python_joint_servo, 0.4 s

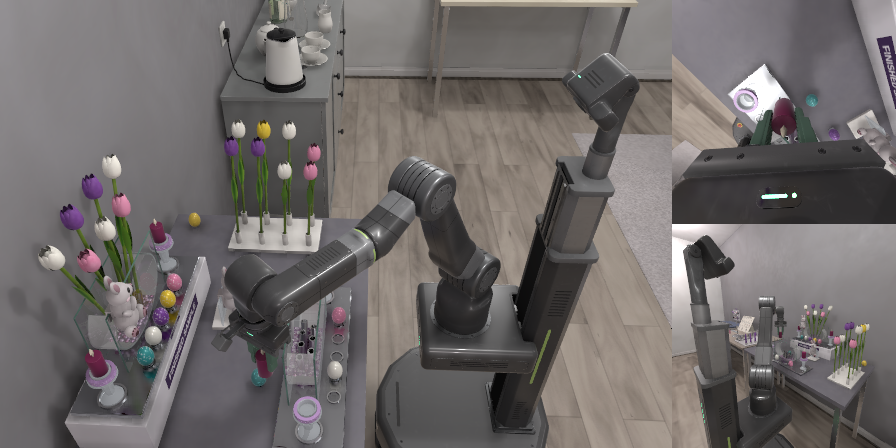R joints -45 39 52 0 90 -14, 522 374 213, 1 -1 -100, 87 -50 1, 30. Torso joints 301. Base. Camera 329 1035 1123, 5 -77 -64, -100 -6 -1
arm.servo_j([-0.794, 0.673, 0.901, -0.009, 1.568, -0.251])
arm.gripper.move(0.030)
torso.move(0.301)
base.move(0.000, 0.000, 0.000)

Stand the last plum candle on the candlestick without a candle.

arm.servo_j([-0.930, 0.610, 1.092, -0.003, 1.436, -0.115])
arm.gripper.move(0.027)
